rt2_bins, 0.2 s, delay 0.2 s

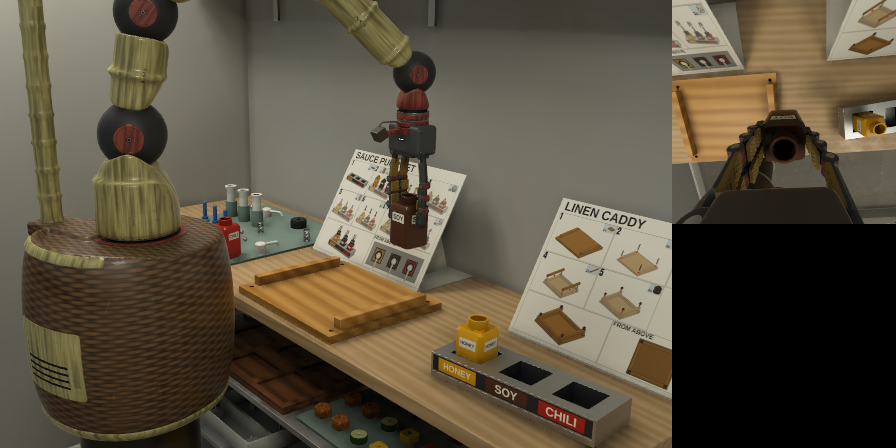R 404 -389 252, 1 1 -100, -34 -94 -1, 57. Base. Camera -926 -1148 664, 78 56 -28, 58 -82 0

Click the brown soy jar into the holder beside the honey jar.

0 112 93 129 129 129 132 162 128 128 128
